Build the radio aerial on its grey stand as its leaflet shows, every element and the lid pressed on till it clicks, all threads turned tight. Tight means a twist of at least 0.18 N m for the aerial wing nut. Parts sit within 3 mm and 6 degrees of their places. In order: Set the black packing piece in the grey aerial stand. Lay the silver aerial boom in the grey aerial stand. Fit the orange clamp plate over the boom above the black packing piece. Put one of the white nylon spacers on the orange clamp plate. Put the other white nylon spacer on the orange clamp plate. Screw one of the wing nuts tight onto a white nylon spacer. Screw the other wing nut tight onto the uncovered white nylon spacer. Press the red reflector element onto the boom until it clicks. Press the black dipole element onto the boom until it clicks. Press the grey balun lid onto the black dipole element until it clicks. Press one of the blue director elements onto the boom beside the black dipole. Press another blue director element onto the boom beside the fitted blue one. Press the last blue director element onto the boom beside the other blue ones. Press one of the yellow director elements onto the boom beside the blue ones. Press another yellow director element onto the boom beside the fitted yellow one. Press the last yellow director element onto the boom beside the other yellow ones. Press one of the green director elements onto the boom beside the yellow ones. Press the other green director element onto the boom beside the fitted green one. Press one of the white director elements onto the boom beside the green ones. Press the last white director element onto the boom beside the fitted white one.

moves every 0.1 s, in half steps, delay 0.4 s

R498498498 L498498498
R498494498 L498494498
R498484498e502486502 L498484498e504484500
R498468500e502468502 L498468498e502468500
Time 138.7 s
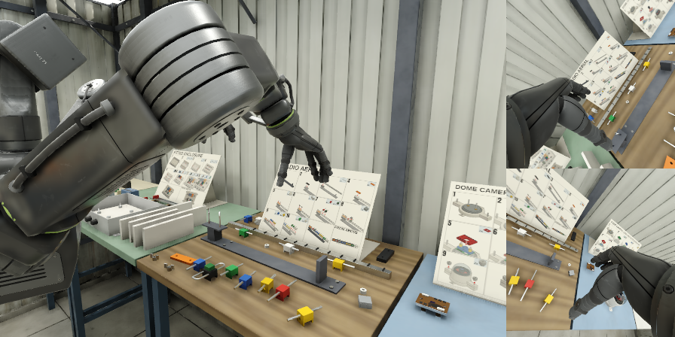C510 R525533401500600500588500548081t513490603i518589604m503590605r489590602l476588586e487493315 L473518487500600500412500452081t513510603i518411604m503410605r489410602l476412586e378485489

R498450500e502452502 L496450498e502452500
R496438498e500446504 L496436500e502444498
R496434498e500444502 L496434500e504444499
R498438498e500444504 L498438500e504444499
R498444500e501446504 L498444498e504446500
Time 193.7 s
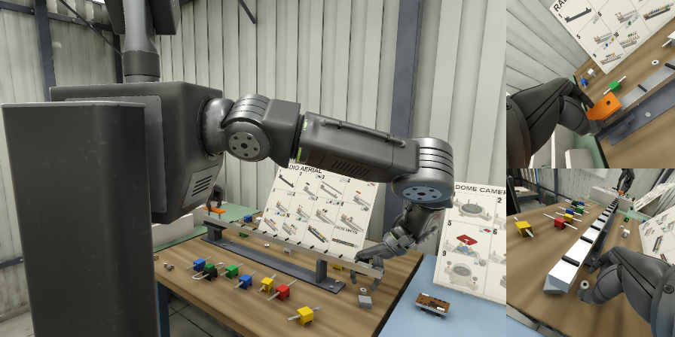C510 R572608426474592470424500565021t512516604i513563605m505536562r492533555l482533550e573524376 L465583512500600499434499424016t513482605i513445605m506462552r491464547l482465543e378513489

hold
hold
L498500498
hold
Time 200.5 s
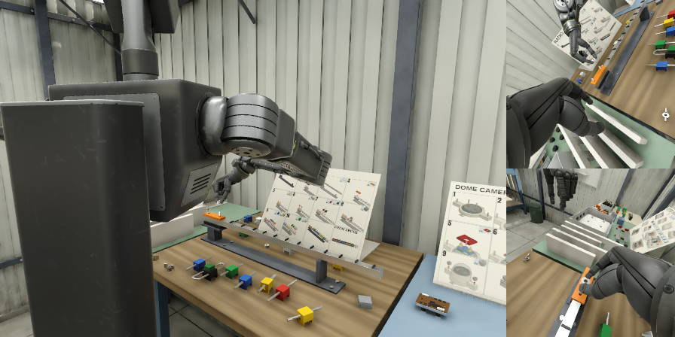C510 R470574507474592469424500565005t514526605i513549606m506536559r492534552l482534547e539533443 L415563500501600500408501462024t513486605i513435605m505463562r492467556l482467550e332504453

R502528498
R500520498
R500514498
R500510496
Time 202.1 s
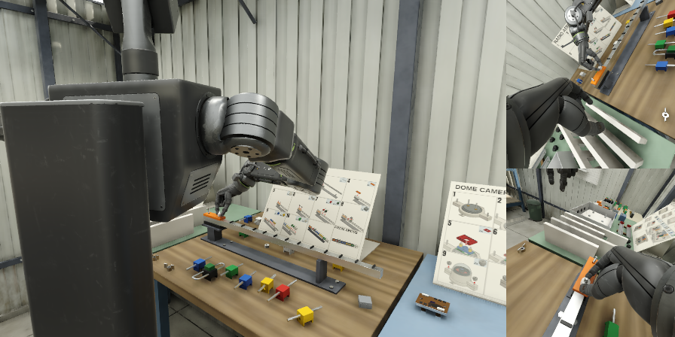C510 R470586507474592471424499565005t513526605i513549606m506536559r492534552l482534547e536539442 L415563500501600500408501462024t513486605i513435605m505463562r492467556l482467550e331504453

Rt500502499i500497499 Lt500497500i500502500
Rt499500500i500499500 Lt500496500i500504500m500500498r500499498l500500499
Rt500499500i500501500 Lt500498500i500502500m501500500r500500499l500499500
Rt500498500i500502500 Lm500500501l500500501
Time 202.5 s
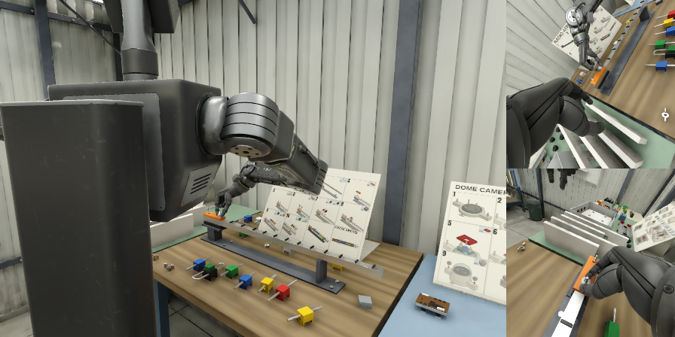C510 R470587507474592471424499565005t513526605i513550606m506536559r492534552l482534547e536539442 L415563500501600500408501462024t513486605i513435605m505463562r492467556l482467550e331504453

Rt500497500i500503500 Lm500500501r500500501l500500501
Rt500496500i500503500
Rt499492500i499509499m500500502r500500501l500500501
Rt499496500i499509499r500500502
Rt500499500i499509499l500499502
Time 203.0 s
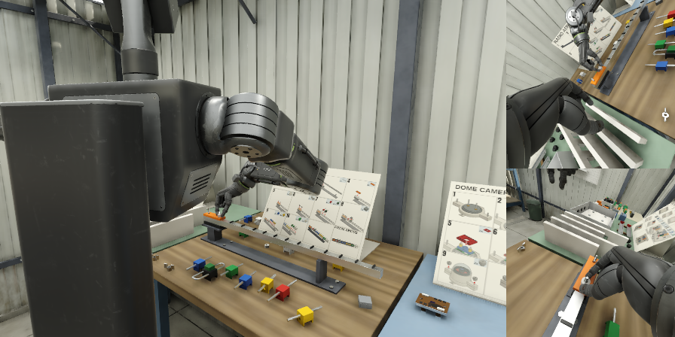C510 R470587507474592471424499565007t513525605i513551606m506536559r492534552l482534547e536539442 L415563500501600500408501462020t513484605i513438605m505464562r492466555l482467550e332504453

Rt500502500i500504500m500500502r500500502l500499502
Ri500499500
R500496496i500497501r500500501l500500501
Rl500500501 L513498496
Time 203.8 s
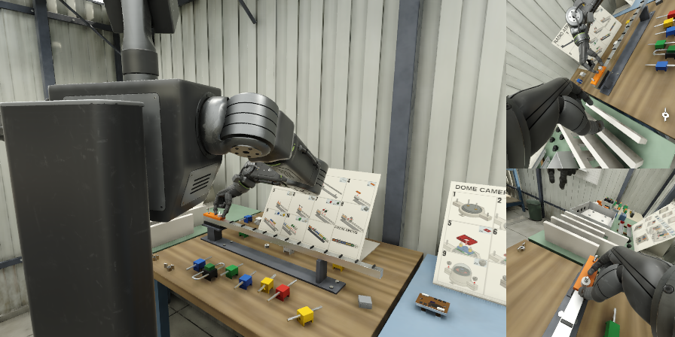C510 R470586507474592471424499565015t513521605i512559606m506536562r492534555l482533550e537539441 L415563500501600500408501462021t513484605i513438605m505464562r492466556l482467550e332504453

R538450472506504497500 L634498493500502500500e596472605
R567452450509508493500 L648498490500504498500e618476607
R591458433511512489500 L657496489
R592464429512510487500e603422434 L645496488
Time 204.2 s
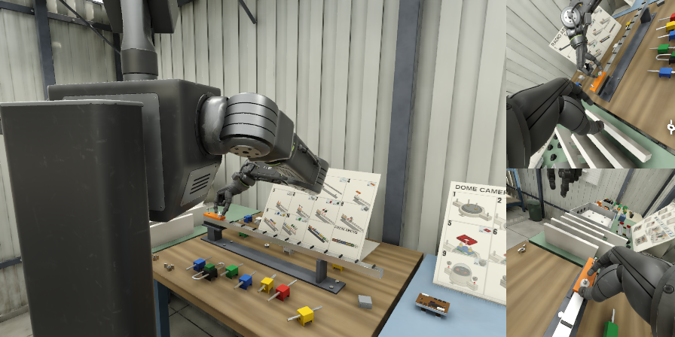C510 R471583507474592471425499566014t513521605i513558605m506536562r492534555l482533550e538537441 L428563499500600500407500462021t513484605i513438605m505464562r492466556l482467550e340501464

R578474437509510489500e588378455 L614496490502502498500
R565480450507508491500e564358474 L586498493
R556484459505508493500e543370475 L569498497
R555484461505508493500e532394472 L567502496
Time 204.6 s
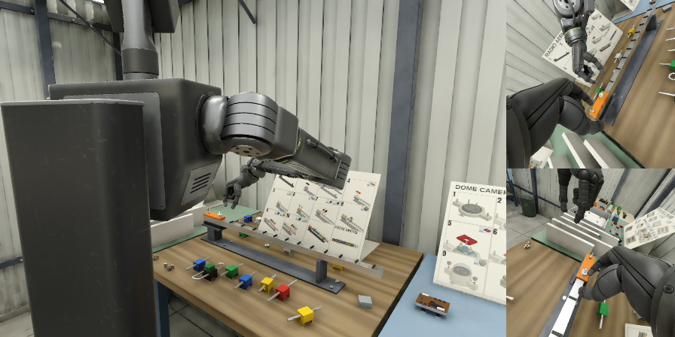C510 R484575498478595479428498570014t513521605i513558605m506536562r492534555l482533550e554531431 L454563498500600499407500464021t513484605i513438605m505464562r492466556l482467550e360498482

R573480449505510491500e532388452 L589514495
R595472431508512487500e533380430 L618530495500502500500
R611468419510514485500e531380409 L630558492
R618466414512516483500e528400391 L624584491502502498500
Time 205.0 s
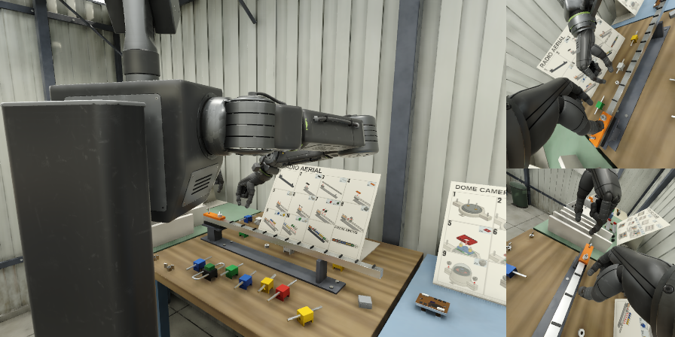C510 R494573490482597485432499573014t513521605i513558605m506536562r492534555l482533550e564508425 L468563497500600500406500465021t513484605i513438605m505464562r492466556l482467550e374498488

R613466415510514483500e532446375 L610606492502502498500
R605468420510512483500e536502359 L596618494
R589472431508510485500e533542361 L589620495502502498500
R574480441506510487500e523558378 L583618494
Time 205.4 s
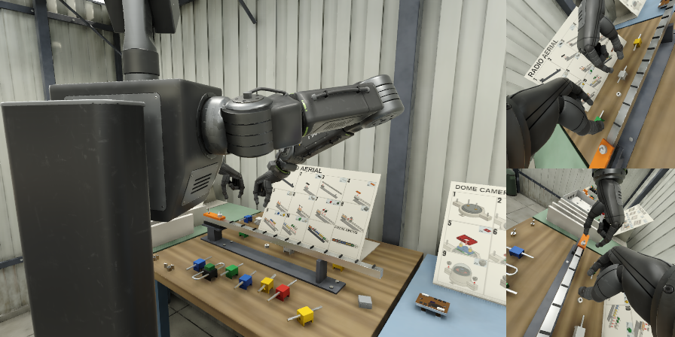C510 R512568478488599492438499578014t513521605i513558605m506536562r492534555l482533550e569488411 L489571497499600499406499466021t513484605i513438605m505464562r492466556l482467550e395503492

R554484456503508488500e511552413 L571606497
R536488470501506490500e506542438 L553592497
R518492484e502526468 L528572500
R507496491e502512484 L510554501
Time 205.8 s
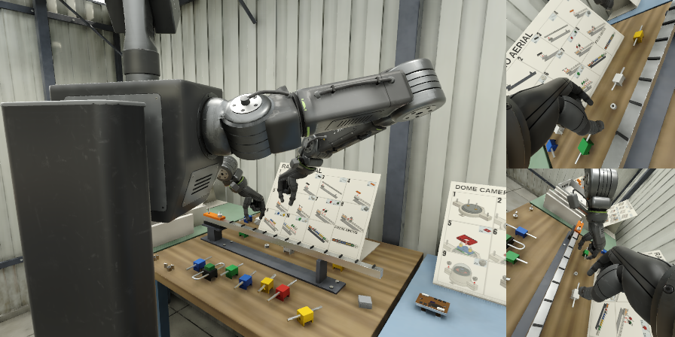C510 R529563466496600499444498583014t513521605i513558605m506536562r492534555l482533550e575492386 L505591496500600499406499467021t513484605i513438605m505464562r492466556l482467550e414518489

R500498496 L500532502
hold
hold
hold
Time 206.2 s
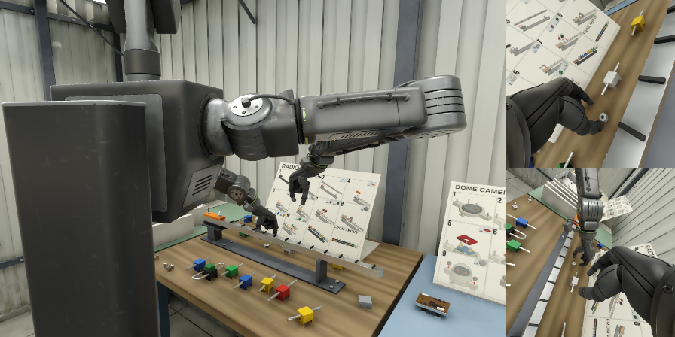C510 R534562462500600500446500584014t513521605i513558605m506536562r492534555l482533550e576498378 L513605495500600500406500467021t513484605i513438605m505464562r492466556l482467550e424527484

hold
hold
hold
hold
hold
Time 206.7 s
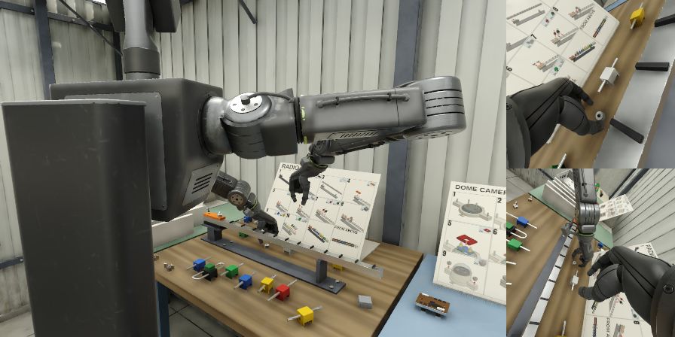C510 R535562462500600499446500584014t513521605i513558605m506536562r492534555l482533550e576498377 L513607495500600500406500467021t513484605i513438605m505464562r492466556l482467550e424529484

R494498499 L494498497
L494498499
L494498499
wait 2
R496498498 L496500498t500499500
L496510500t500495500i500505500
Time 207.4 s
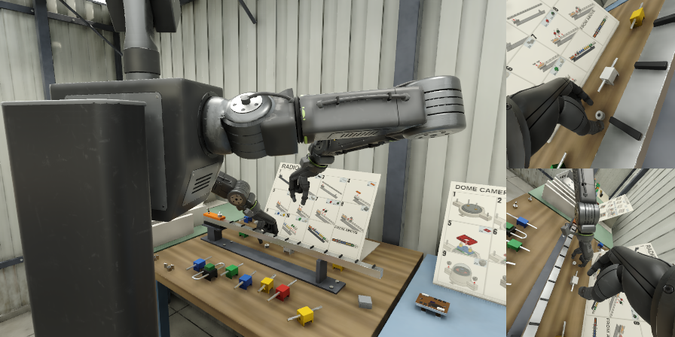C510 R534562462500600499446500584014t513521605i513558605m506536562r492534555l482533550e576498378 L513607496500600500406500467021t513484605i513438605m505464562r492466556l482467550e424528484

L496518501500502500500
L498522502t500495500
L498518500t500495500i500505500
L498512498t500495500i500505500
Lt500496500i500505500
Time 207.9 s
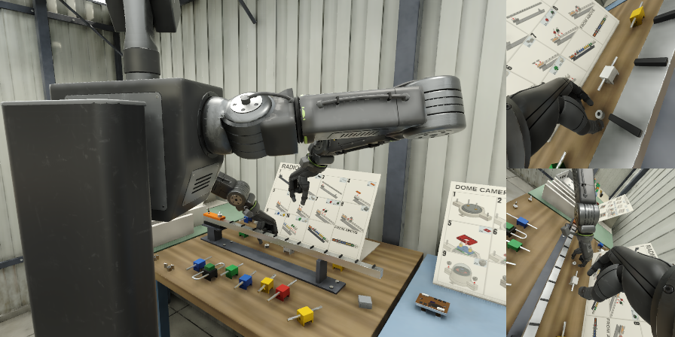C510 R534562462500600499446500584014t513521605i513558605m506536562r492534555l482533550e576498378 L512609496500600500406500467016t513481605i513441605m505464562r492466556l482467550e424529483

Lt500495500i500505500
Lt500495500i501505500
Lt500495500i501505500
Lt500497499i500503499
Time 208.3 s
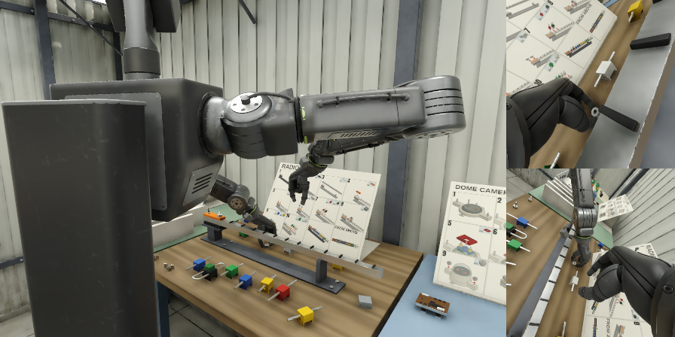C510 R534562462500600499446500584014t513521605i513558605m506536562r492534555l482533550e576498378 L512612496500600500405500468008t513475605i513446605m505464562r492466556l482467550e425531483

Lt500496498i500504498m500500498r500500498l500500498
Lt500493498i501506498
Lm500500497r500500497
L496496498l500500498
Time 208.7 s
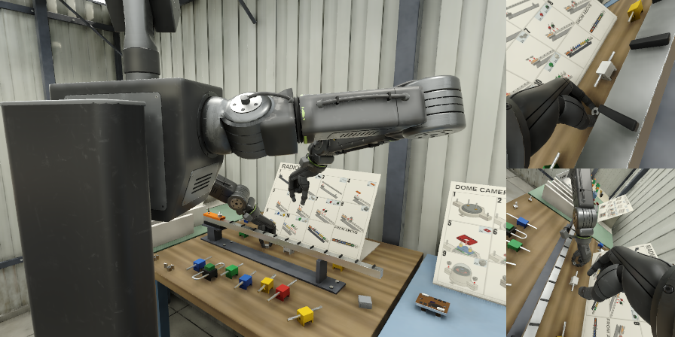C510 R534562462500600500446500584014t513521605i513558605m506536562r492534555l482533550e576498378 L512611496500600500405500468005t513473605i513448606m505464562r492466556l482467550e425531483

L492482501500498500500
L483464506
L462450515500494500500
L438442527498490498500
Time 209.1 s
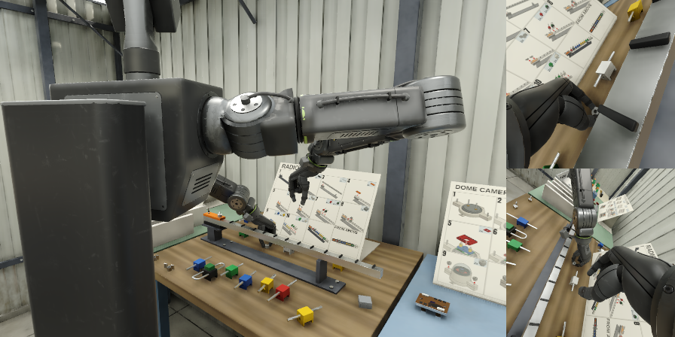C510 R534562462500600499446500584014t513521605i513558605m506536562r492534555l482533550e576498378 L512611496500600500405500468004t513473605i513449605m505463559r492466553l482467548e425531483

L412436539498484500500
L397428548500482500500e399448532
Re500492502 L387426552500480500500e394442525
L384422554500480500500e391438517
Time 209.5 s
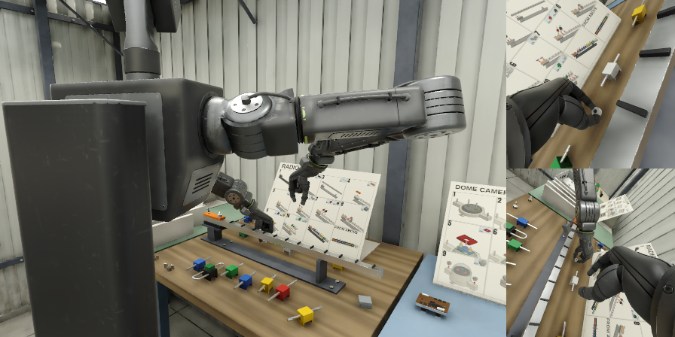C510 R534562462500600500446500584014t513521605i513558605m506536562r492534555l482533550e576498378 L507605498500600500406500465004t512472605i513449606m505463559r492466552l482467547e418527486

L382422554498480500500e390442506
L380422554498480502500e395438499
L380422554500480502500t502494499i500506499m500500499r500499499
L382422554500480502500
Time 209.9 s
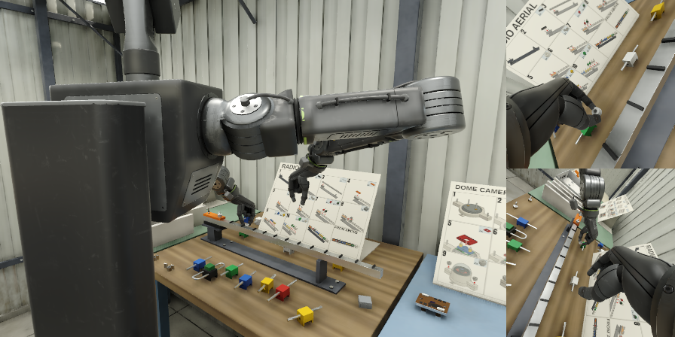C510 R534561462500600500446500584014t513521605i513558605m506536562r492534555l482533550e575497378 L489592508501600501411501454004t512472605i513449606m505463559r492466552l482467547e399518491

L386424554500480500500
L393428551498480500500
L406438545498482500500e431462473
L421448534500486502500
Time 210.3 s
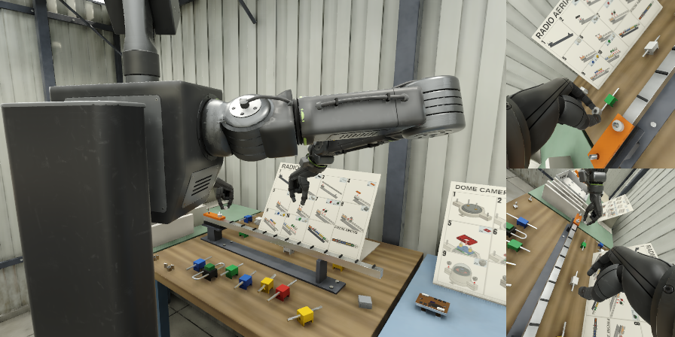C510 R534562462500600499446500584014t513521605i513558605m506536562r492534555l482533550e575498378 L469579517501600501417501444004t513472605i513449606m505463558r492466552l482467547e380508490

L442462525500490502500
L460474517
L479484509500496500500
hold
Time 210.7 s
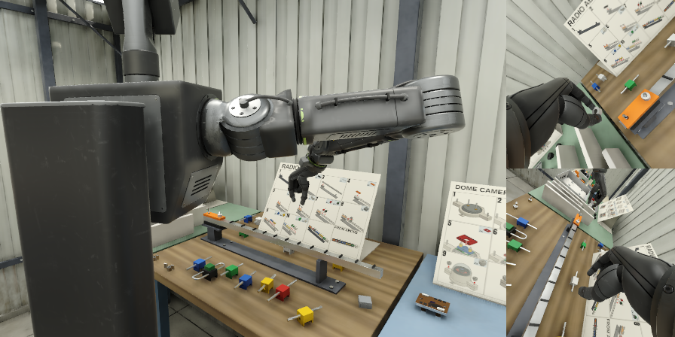C510 R534561462500600500446500584014t513521605i513558605m506536562r492534555l482533550e576497378 L453567525501600500424501436003t514472605i513449606m505463558r492465552l482467547e367501485

L496498500
Lt499495498
hold
B500501499
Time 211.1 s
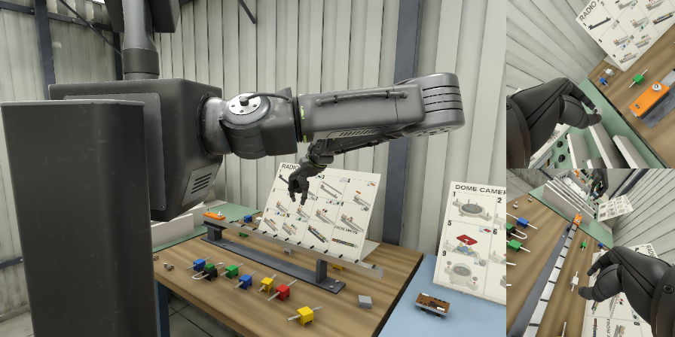C510 R534562462500600499446500584014t513521605i513558605m506536562r492534555l482533550e576497378 L448564528501600500426500433003t514472605i513449606m505463558r492465552l482467547e363500483

B497506491
B492516477
B486528460
B482539446
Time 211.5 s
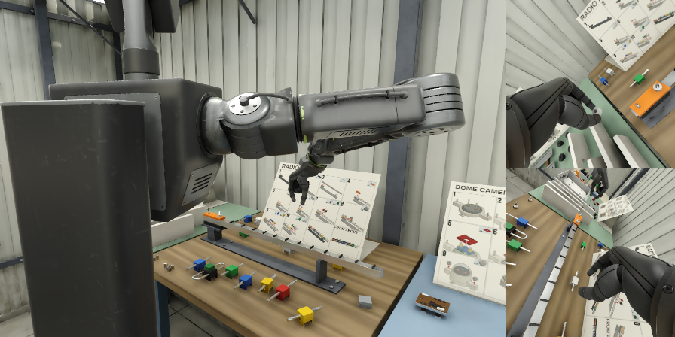C510 R534562462500600499446500584014t513521605i513558605m506536562r492534555l482533550e575497378 L448564528500600500426500433004t513472605i513449606m505463558r492465552l482467547e363500483

B479547436
B478551430
B477552428
B478549431
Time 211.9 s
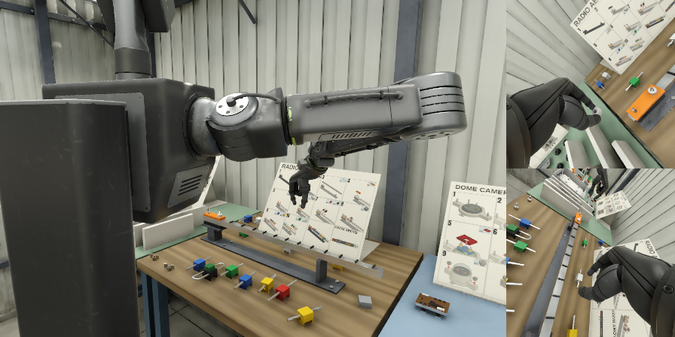C510 R531562451500600499455500589014t513521605i513558605m506536562r492534555l482533550e563497363 L452564525500600500419500441004t513472605i513449606m505463558r492465552l482467547e362500489

B481544439
B485535451
B489524466
B494512482
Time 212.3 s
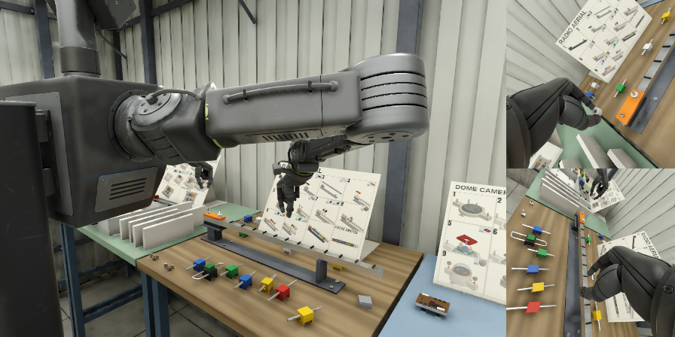C510 R519561430500600500474500597014t513521605i513558605m506536562r492534555l482533550e533497338 L457564519501600500409500459004t513472605i513449606m505463558r492465552l482467547e363500502

hold
Lt502494499
hold
R496498498
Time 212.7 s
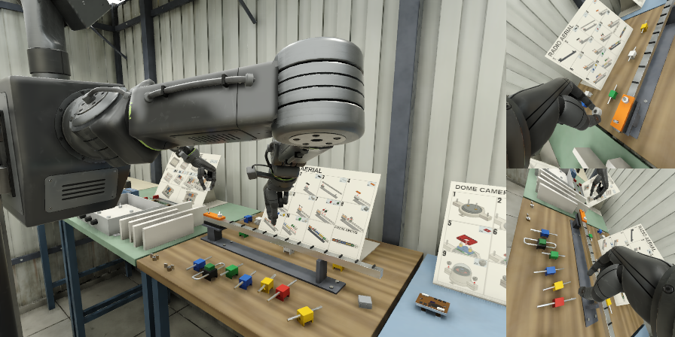C510 R511561421500600499484501599014t513521605i513558605m506536562r492534555l482533550e516496327 L459564516501600500405501469004t513472605i513449606m505463558r492465552l482467547e365500509

hold
hold
Lt500495499
hold
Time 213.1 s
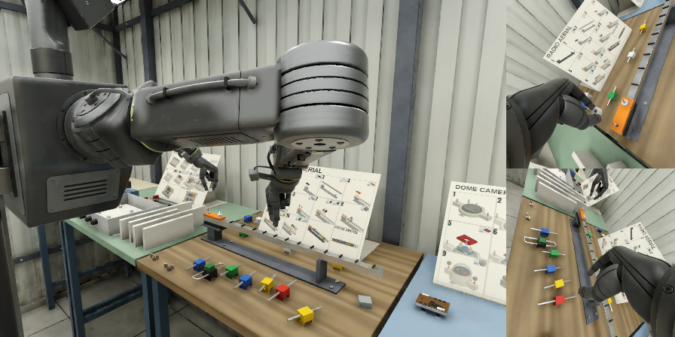C510 R513562421500600500485500599014t513521605i513558605m506536562r492534555l482533550e516497327 L460564516500600500405500469004t514472605i513449606m505463558r492465552l482467547e365500509

hold
hold
hold
hold
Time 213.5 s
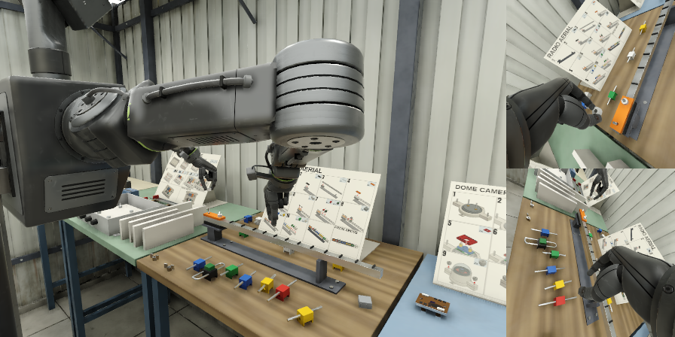C510 R512562421500600499485501599014t513521605i513558605m506536562r492534555l482533550e516497327 L460564516501600500405500469004t514473605i513449606m505463558r492465552l482467547e365500509

hold
hold
hold
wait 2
L496512500
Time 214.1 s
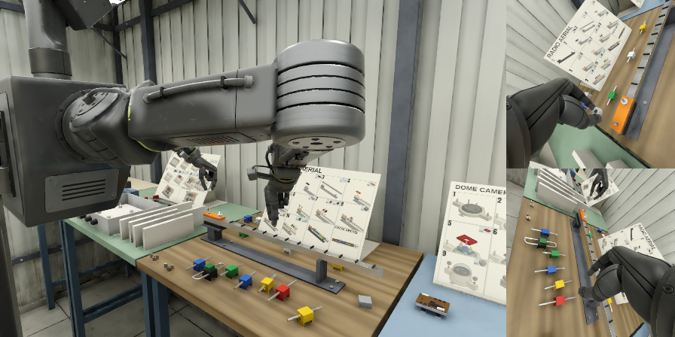C510 R512562421500600499485500599014t513521605i513558605m506536562r492534555l482533550e516497327 L460564516500600500405500469004t514473605i513449606m505463558r492465552l482467547e365500509

L494524501t499494498i501506498
L492536501500498500500
L492540501
L494538499
L496530500
hold
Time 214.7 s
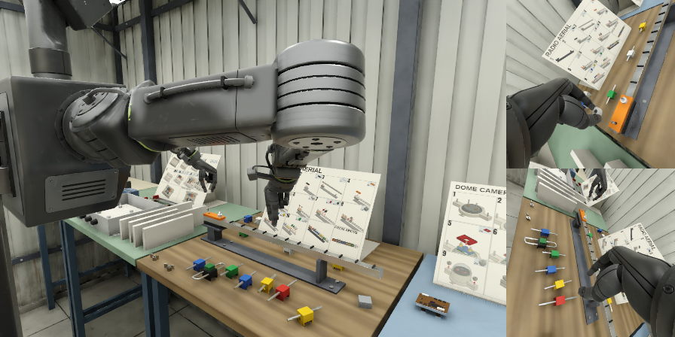C510 R512562421500600500485500599014t513521605i513558605m506536562r492534555l482533550e516497327 L459568516500600500405500469004t513473605i513449606m505463558r492465552l482467547e365501509

L498506498
hold
hold
hold
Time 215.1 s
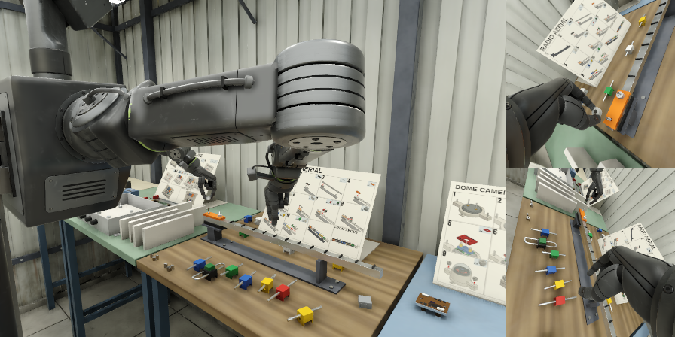C510 R512562421500600499485501599014t513521605i513558605m506536562r492534555l482533550e516497327 L459573516500600500405500468004t512473605i513449606m505463558r492465552l482467547e365504509

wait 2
L498512502
L496524501502500500500
L496536501
L496536501
L498530502
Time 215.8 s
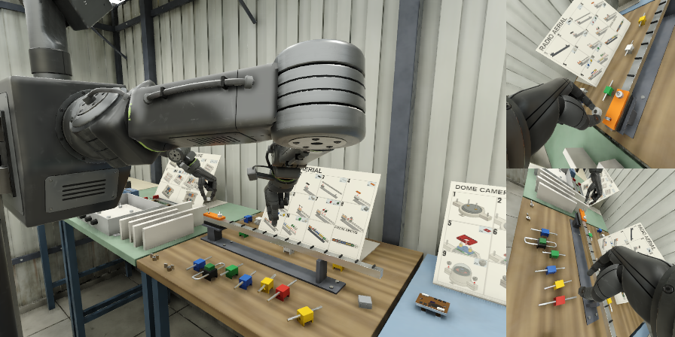C510 R512562421500600499485500599014t513521605i513558605m506536562r492534555l482533550e516497327 L459574516500600500405500468004t512473605i513449606m505463558r492465552l482467547e365505509

L498522500t502494499
L498516500
L498512498
L498508498500498498500
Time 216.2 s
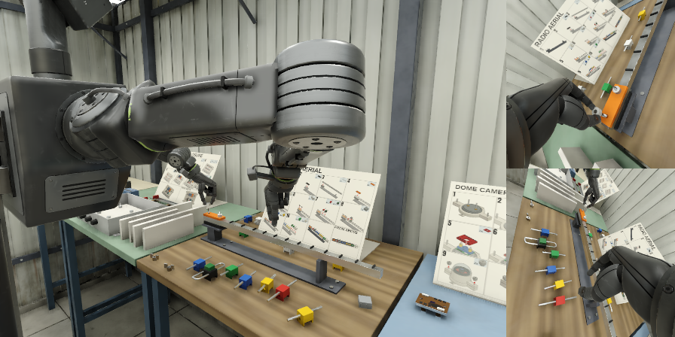C510 R512562421500600499485500599014t513521605i513558605m506536562r492534555l482533550e516497327 L458580517500600500405500468004t512473605i513449606m505463558r492465552l482467547e366508509

hold
hold
hold
L498510498e506496501
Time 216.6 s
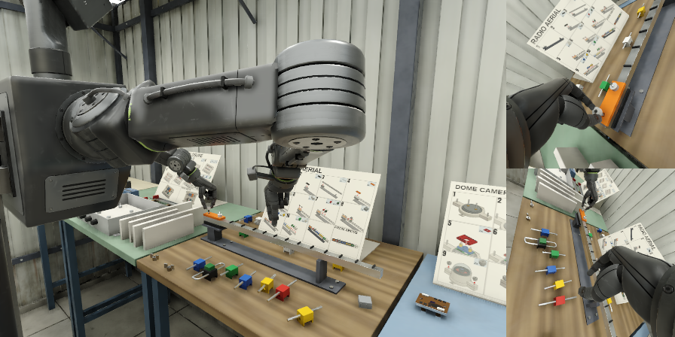C510 R512562421500600499485500599014t513521605i513558605m506536562r492534555l482533550e516497327 L459583517500600501405500468004t514473605i513450606m505463558r492465552l482467547e367509509

L498520498e512506500
L498522500
L498516500
L498510500
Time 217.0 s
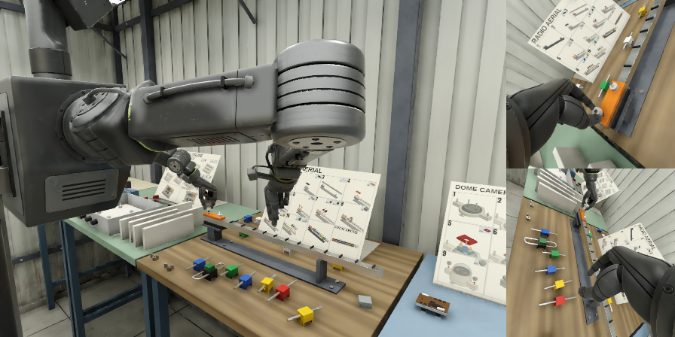C510 R512562421500600499485500599014t513521605i513558605m506536562r492534555l482533550e516497327 L458583517501600501405501467004t514473605i513450606m505463558r492465552l482467547e367510509

Lt500494498
hold
hold
hold
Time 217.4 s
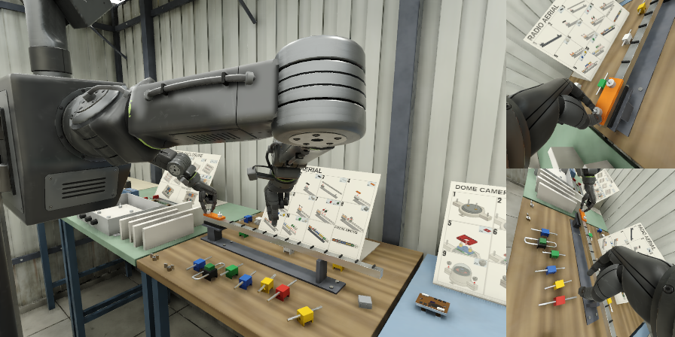C510 R512562421500600499485501599014t513521605i513558605m506536562r492534555l482533550e516496327 L459586517501600501405501467004t514473605i513450606m505463558r492465552l482467547e368511509

R502514500500492500500t500497500i500503500e505508511 Lt500496499i501504499
R504532500500482500500t500496500i500504500e508512513 Lt500498500i500501500
R510556501500468500500e515518526 L498498500t500501500i500499500
R512572501500458500500e521522541 L498498500i500499500
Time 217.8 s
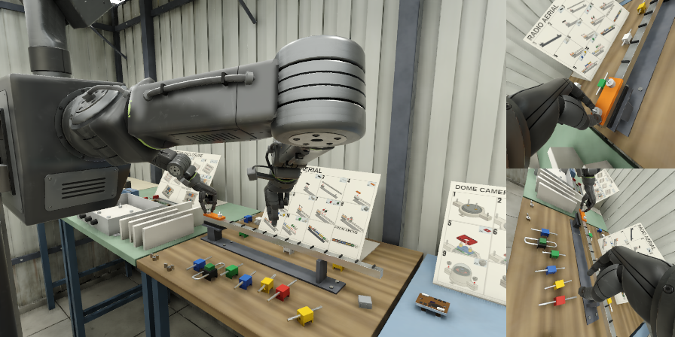C510 R512562421500600499485500599014t513521605i513558605m506536562r492534555l482533550e516496327 L459587517501600501405501467004t513473605i513450606m505463558r492465552l482467547e368511509

R516594502500448500500e526532552 Lt500502500i500498500
R520606502502442500500e527548562 L498494498t500503500i499498500e500500500
R520614500502438498500e526558570 L496478498500502500500t500505500i499494500m500500501r500500501e502486500
R518610500502440498500e521560575 L497462494500506500500t500509499i500491499m500500502r500500502l500500501
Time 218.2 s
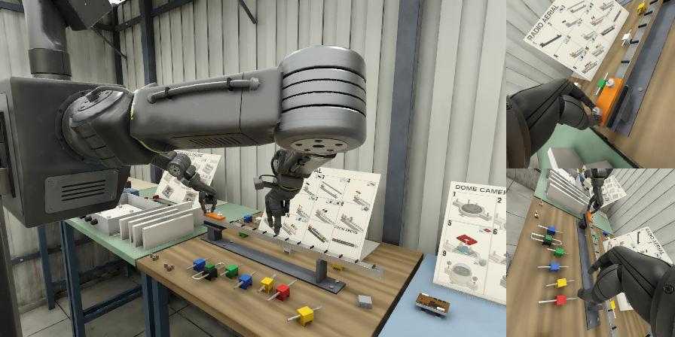C510 R514570421500600499469501595020t513517605i513562605m506536562r492534555l482533550e518499331 L459586517501600501405501467006t513474605i513448606m505463558r492465552l482467547e368511509

R512600500502450498500 L490462481500520500500t500507499r500501502
R508586501502462500500 L484478464500536500500m500500502r500501502l500500501
R504566500502476498500 L478498449500554500500t500501500m500500502r500500502l500500501
R500546500 L475512438500566500500m500500502r500500502l500500501
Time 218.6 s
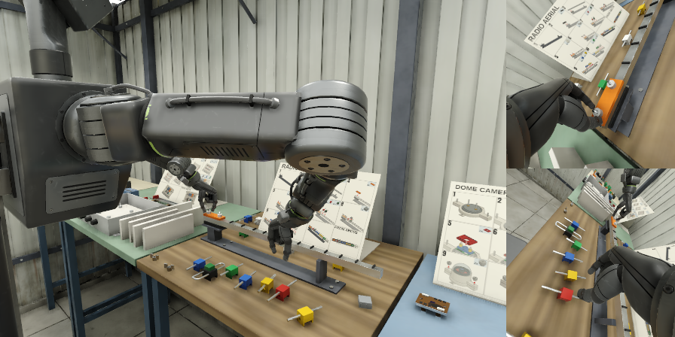C510 R517589421500600499438501579020t513517605i513562605m506536562r492534555l482533550e522507342 L459584517501600501405501469013t513479605i513443606m505463559r492465552l482467547e367509509

R498526498 L474518434500572500500l501500501
L474522430500574500500l501500501
L474522430500574500500
L475522428498574500500l500500501
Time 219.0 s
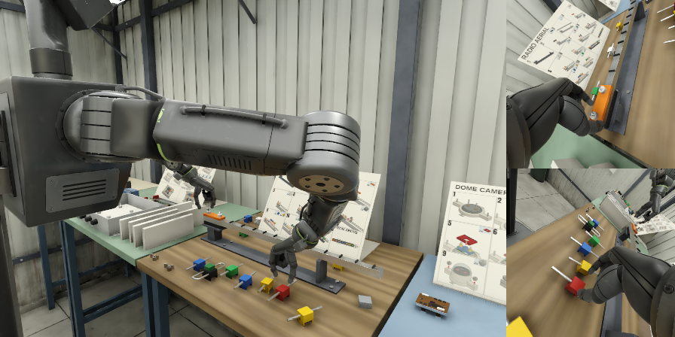C510 R519602422500600500425500566020t513517605i513562605m506536562r492534555l482533550e524514350 L456582509501600501400501495020t513483604i513438605m505464562r492466555l482467549e364506509

L472522430498574500500
L473522428498574502500e514534498
L474522430500574500500e520526499
L474522430500574500500
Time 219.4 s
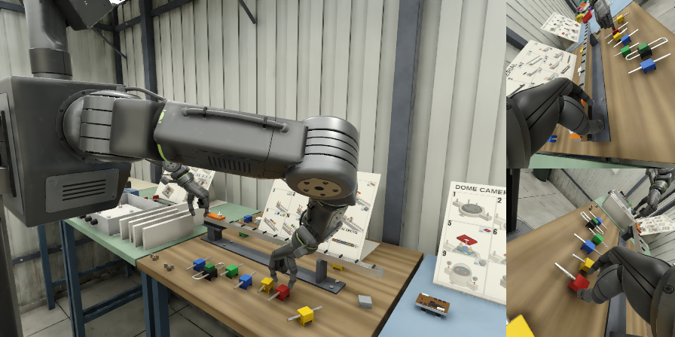C510 R519603422500600500425500566020t513517605i513562605m506536562r492534555l482533550e524515351 L451586498501600501408500538020t513483604i513438605m505464562r492466556l482467550e363510509

L474524430500574500500
L474522430500574502500
L474522432500574502500
L474522432500574502500e549516496
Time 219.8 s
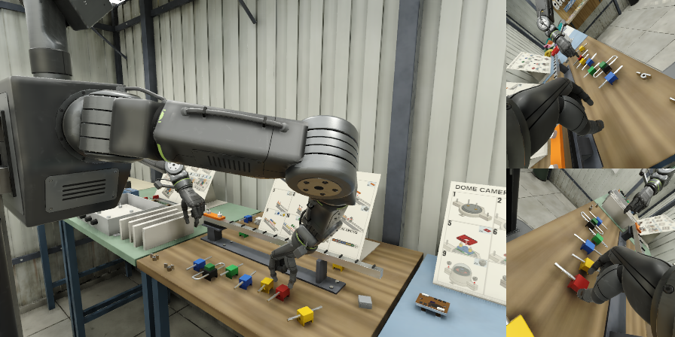C510 R519603422500600500425500566020t513517605i513562605m506536562r492534555l482533550e524515351 L447590486501600501433500574020t513483604i513438605m505464562r492466556l482467550e366515508

L474522432500574500500
L474522432500574500500
L474522432500572500500
L474522436500568502500
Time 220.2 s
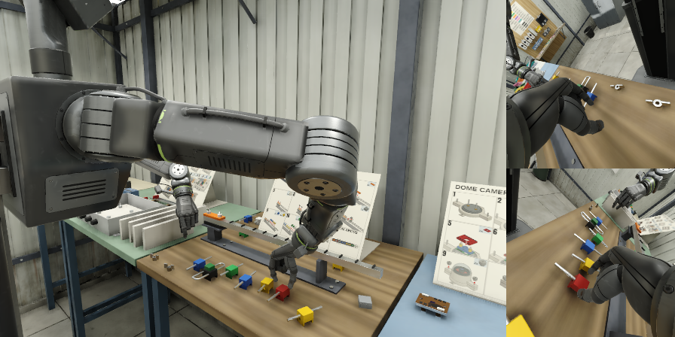C510 R519603422500600500425500566020t513517605i513562605m506536562r492534555l482533550e524515351 L443594474500600500472500596020t513483604i513438605m505463562r492466556l482467550e372519508

L477526445500558502500e554516487
L483530456500548500500e548516486
L489534472500530500500e536518486
L494536485e522520489
